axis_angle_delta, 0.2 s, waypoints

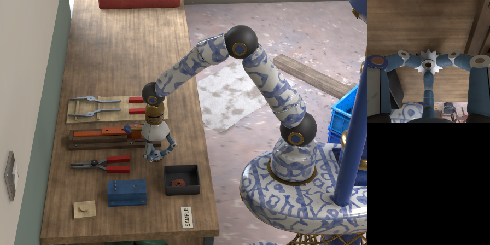R 496 -111 23, -1 1 -100, -51 -86 0, 28, tips 0 -22 132, 19 11 133, -19 10 133. Base. Camera 545 1408 1375, -7 -78 -62, -100 8 1

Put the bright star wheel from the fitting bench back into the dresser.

position: 0.0 0.0 -0.4; rotation: -0.34 -0.89 0.31 0.2; gripper: 2.8; thumb: 0.0 -0.1 0.0; index: 0.0 0.0 0.0; middle: 0.0 0.0 0.0
base: 0.0 0.0 0.0
